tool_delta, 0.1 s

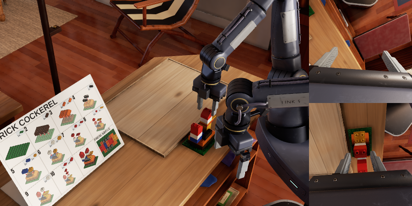R 199 932 1100, 0 100 0, 79 0 -61, 48. L 214 817 750, 0 100 0, 38 0 -92, 110. Base. Camera 1084, 1 64 77, 100 -1 0

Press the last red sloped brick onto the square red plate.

R503488466500500500503 L500500500500500500500 B500500500
